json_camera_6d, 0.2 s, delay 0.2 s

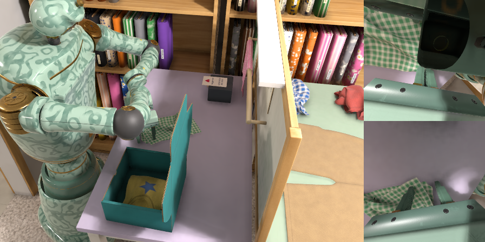R -146 70 1315, 5 74 67, -96 22 -17, 53. L -173 4 1385, 5 79 61, -97 17 -14, 4. Base. Camera 944, 0 -75 -66
{"right": {"position": [-0.146, 0.070, 1.315], "rotation": [0.270, 0.635, -0.724, -0.962, 0.216, -0.169], "gripper": 0.053}, "left": {"position": [-0.173, 0.004, 1.385], "rotation": [0.217, 0.591, -0.776, -0.975, 0.170, -0.143], "gripper": 0.004}, "base": [0.000, 0.000, 0.000]}

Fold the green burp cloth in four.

{"right": {"position": [-0.145, 0.073, 1.319], "rotation": [0.269, 0.634, -0.724, -0.962, 0.215, -0.169], "gripper": 0.047}, "left": {"position": [-0.173, 0.004, 1.385], "rotation": [0.217, 0.591, -0.777, -0.975, 0.170, -0.144], "gripper": 0.001}, "base": [0.000, 0.000, 0.000]}
